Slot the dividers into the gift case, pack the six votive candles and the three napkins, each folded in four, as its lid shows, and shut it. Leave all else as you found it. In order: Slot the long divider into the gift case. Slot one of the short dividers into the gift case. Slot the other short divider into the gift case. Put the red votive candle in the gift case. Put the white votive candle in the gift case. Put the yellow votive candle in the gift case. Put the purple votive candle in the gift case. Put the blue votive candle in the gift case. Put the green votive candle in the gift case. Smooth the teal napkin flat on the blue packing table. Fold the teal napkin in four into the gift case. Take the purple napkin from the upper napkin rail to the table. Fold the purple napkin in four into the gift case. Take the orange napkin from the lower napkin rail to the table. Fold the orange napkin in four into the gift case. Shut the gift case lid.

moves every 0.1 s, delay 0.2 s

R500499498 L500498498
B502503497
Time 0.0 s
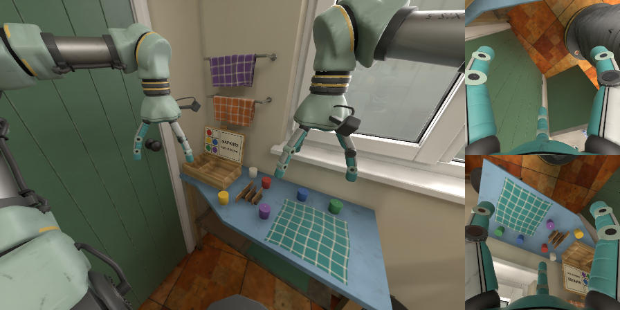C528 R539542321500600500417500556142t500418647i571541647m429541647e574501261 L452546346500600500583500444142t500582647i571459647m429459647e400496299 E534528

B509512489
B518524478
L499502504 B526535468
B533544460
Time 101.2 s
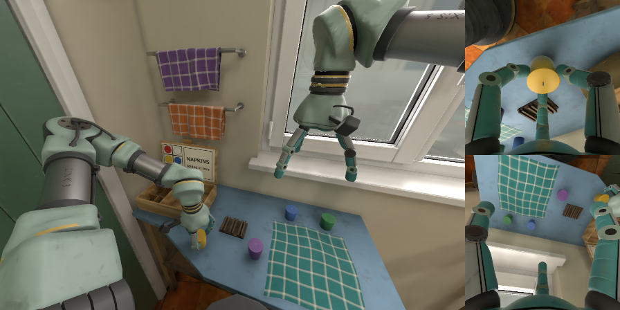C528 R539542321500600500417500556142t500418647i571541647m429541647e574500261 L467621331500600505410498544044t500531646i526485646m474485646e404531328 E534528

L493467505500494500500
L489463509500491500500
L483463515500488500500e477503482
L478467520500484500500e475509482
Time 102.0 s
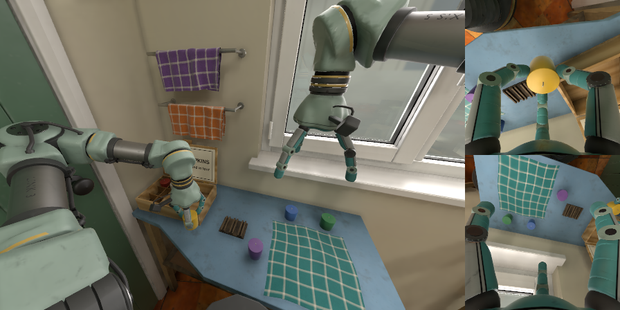C528 R539542321500600500417500556142t500418647i571541647m429541647e574501261 L458604341500600505402499522044t500531646i526485646m474485646e392533318 E534528

L458497540501475501500
L457498541500475501500
L457498541500475501500
L457498541500475501500
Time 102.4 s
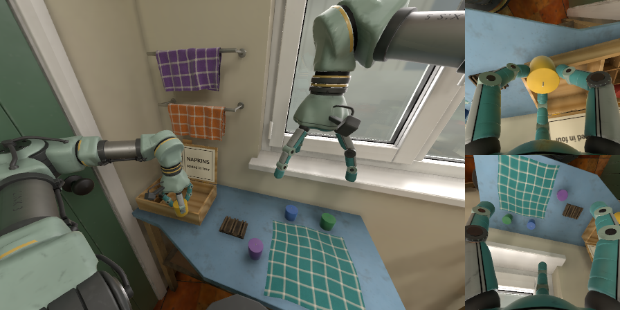C528 R539542321500600500417500556142t500418647i571541647m429541647e574501261 L446603353499600505400499496044t500531646i526485646m474485646e386541314 E534528

L457499541501475501500
L456499541501475501500
L457498541501475501500
L457498541501475501500
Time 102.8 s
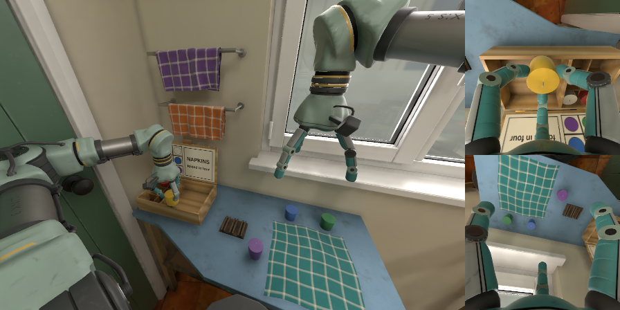C528 R539542321500600500417500556142t500418647i571541647m429541647e574501261 L433603367498600504405499470044t500531646i526485646m474485646e385543314 E534528

L457498540501475501500
L458498540501476501500
L460500537501478501500
L464501534501482500500
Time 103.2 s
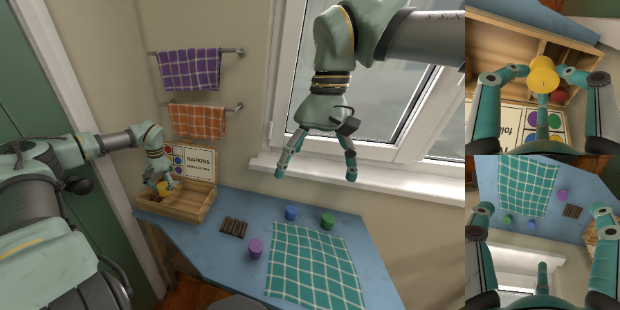C528 R540542321500600500417500556142t500418647i571541647m429541647e574501261 L421603378496600503414498448044t500531646i526485646m474485646e387540315 E534528

L470503527501486500500
L476504521501491500500
L483504513
L489503508
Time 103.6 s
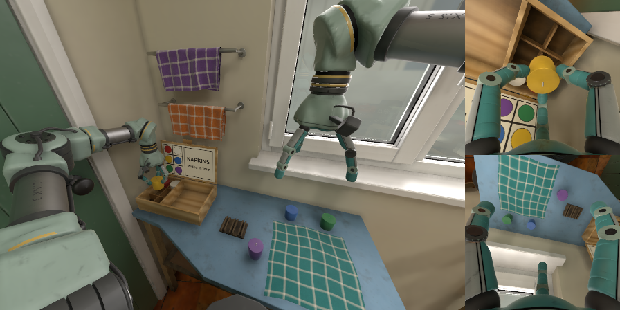C528 R540542321500600500417500556142t500418647i571541647m429541647e574501261 L410604389496600502426498433044t500531646i526485646m474485646e392537319 E534528

hold
hold
L499499498
hold
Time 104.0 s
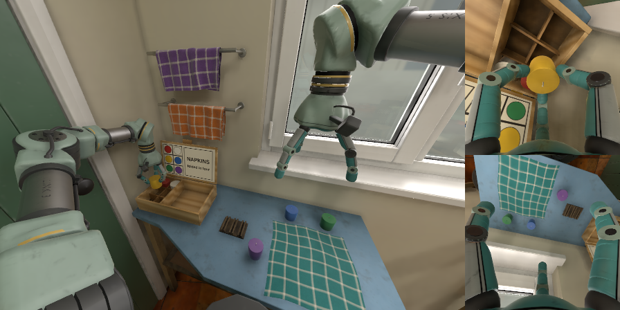C528 R540542321500600500417500556142t500418647i571541647m429541647e574500261 L407606392495600503428499431044t500531646i526485646m474485646e394537322 E534528

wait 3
L501497497
hold
Lt500491497i490507496
L500498497
hold
